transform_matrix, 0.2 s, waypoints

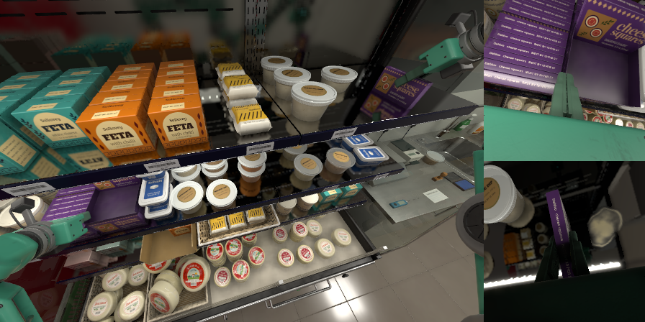R 640 -598 934, 59 0 -81, 0 -100 0, 18. L 587 370 677, 72 0 -69, 0 -100 0, 0. Base. Camera 277 -20 1136, 65 -17 -74, -25 -97 0
right matrix: 0.808 -0.001 0.589 0.640 -0.002 -1.000 0.001 -0.598 0.589 -0.002 -0.808 0.934; gripper: 0.018
left matrix: 0.694 0.001 0.720 0.587 0.002 -1.000 0.000 0.370 0.720 0.002 -0.694 0.677; gripper: 0.000
base: 0.000 0.000 0.000

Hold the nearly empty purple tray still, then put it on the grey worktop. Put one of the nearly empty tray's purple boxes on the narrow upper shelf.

right matrix: 0.808 -0.001 0.589 0.640 -0.002 -1.000 0.001 -0.599 0.589 -0.002 -0.808 0.934; gripper: 0.034
left matrix: 0.694 0.001 0.720 0.587 0.002 -1.000 -0.001 0.370 0.720 0.002 -0.694 0.677
